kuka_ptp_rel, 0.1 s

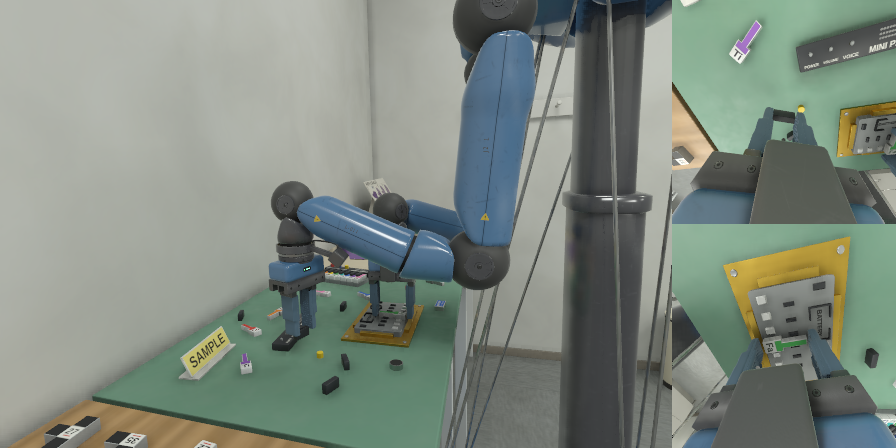R joints -52 -5 112 0 -107 -39, 280 36 835, 0 0 -100, 100 0 0, 66. L joints 5 -2 117 0 -115 -26, 405 245 875, 0 0 -100, -35 -94 0, 31. Torso joints 700. Base. Camera 95 885 1161, 34 -93 -15, -94 -33 -5

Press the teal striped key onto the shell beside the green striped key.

R: PTP_REL {A1 0.59, A2 -0.39, A3 1.96, A4 0.32, A5 -1.52, A6 2.52}
L: PTP_REL {A1 -2.06, A2 -0.95, A3 1.01, A4 -0.11, A5 -0.02, A6 -1.30}
L: GRIP(21.6)
